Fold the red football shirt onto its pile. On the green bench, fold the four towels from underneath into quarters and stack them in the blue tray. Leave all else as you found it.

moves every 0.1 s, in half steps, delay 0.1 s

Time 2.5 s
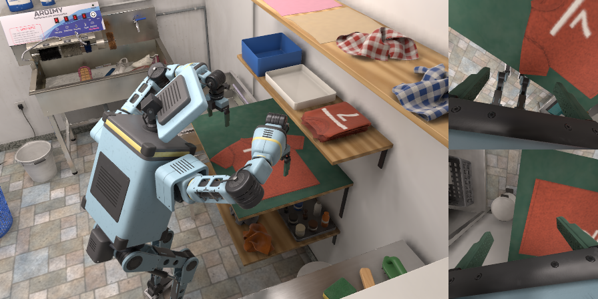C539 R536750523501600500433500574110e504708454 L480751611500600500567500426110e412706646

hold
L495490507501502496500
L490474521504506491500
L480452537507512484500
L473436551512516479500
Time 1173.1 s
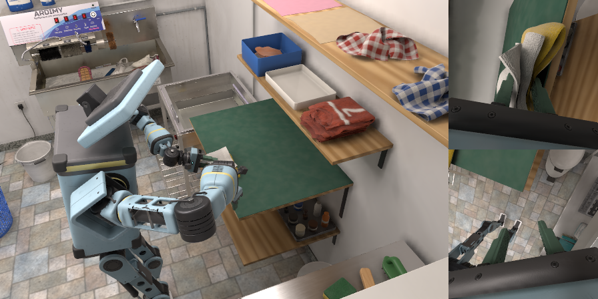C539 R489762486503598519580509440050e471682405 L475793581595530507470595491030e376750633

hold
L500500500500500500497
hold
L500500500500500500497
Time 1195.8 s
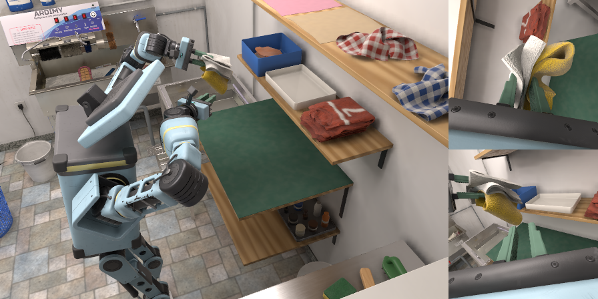C539 R479674539550513585586500449019e465661416 L480660580594535496465593490022e388679636

L500498498500500498497
hold
L500500500502500500497
hold
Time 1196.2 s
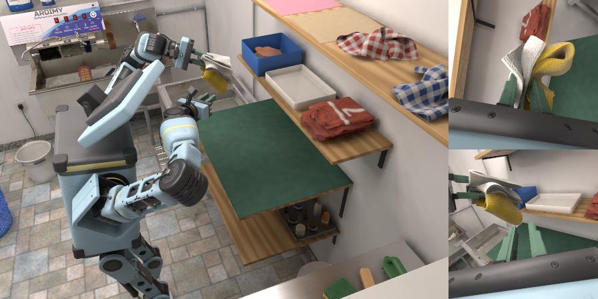C539 R479674539550513585586500449019e465661416 L479660580594534495465593489022e388679636

L500500500500500498497
L500500500500500498497
hold
hold
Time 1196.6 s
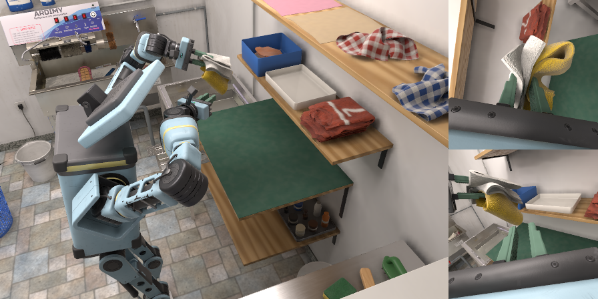C539 R479674539550513585586500449019e465661416 L480660580594534496465593490022e388679636

hold
L500498500500500500497
hold
hold
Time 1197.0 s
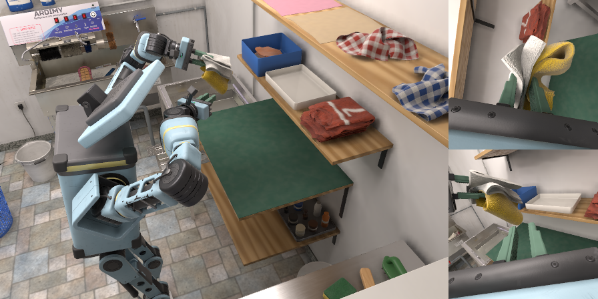C539 R479674539550513585586500449019e465661416 L480660580594535496465593490022e388679636

L500500500500500498497
hold
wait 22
B501501500
B502502500
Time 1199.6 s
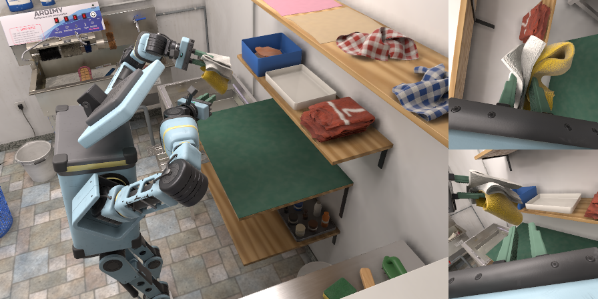C539 R479674539550513585586500449019e465661416 L480660580594535495465593489022e388679636

B503504500
B504505500
B504506500
B505506500
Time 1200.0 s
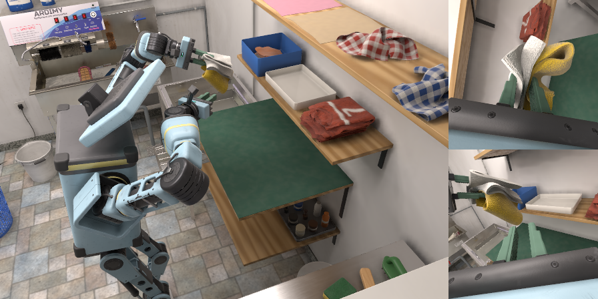C539 R479674540550513585586500449019e466661418 L480660582594535495465593489022e389679638

B505507500
B506508500
B506508500
B506508500
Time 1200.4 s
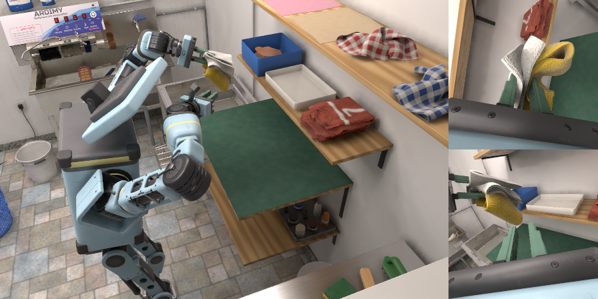C539 R481674544550513585586500449019e467661422 L481660585594535495465593489022e390679641

B506508500
B506508500
B506508500
B506508500
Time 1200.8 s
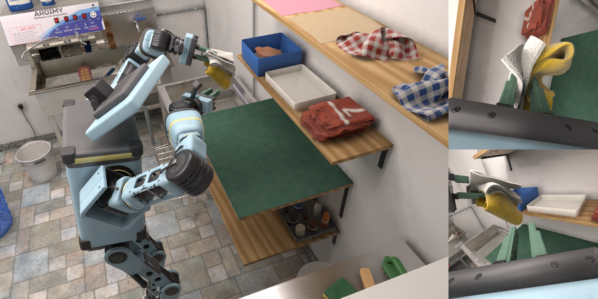C539 R482674548550513585586500449019e468661426 L483660590594535495465593489022e392679645

B505507500
B505506500
B504505500
B503504500
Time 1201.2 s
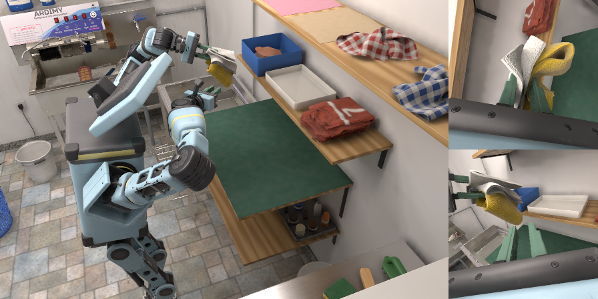C539 R483674552550513585586500449019e470661429 L484660594594535495465593489022e393679649

B502503500
hold
hold
B501501500
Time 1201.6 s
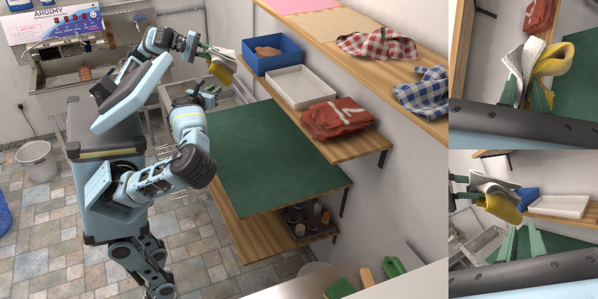C539 R484674554550513585586500449019e470661431 L485660595594535495465593489022e393679651

hold
B502503500
B503504500
B504505500
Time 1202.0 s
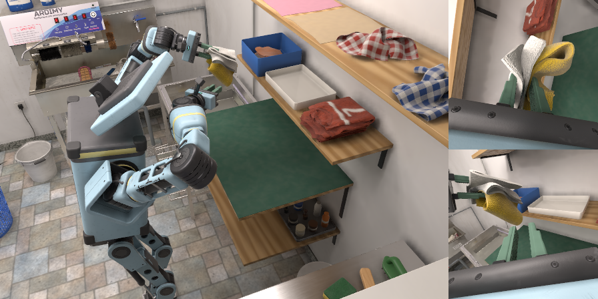C539 R484674554550513585586500449019e470661432 L485660595594535495465593489022e394679651

B505506500
R500500500 B505507500
B506507499
B506508500
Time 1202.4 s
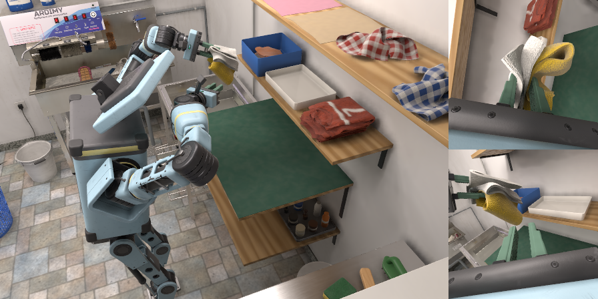C539 R485674557550513585586500449019e471661435 L486660598594535495465593489022e395679654

B506508500
B506508500
B506508500
B506508500
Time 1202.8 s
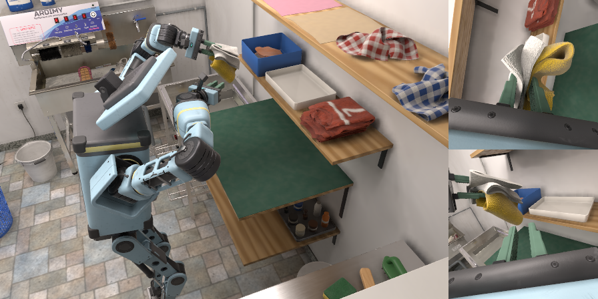C539 R487674561550513585586500449019e473661439 L488660603594535495465593489022e396679658

B506508500
B506508500
B505507500
B504506500
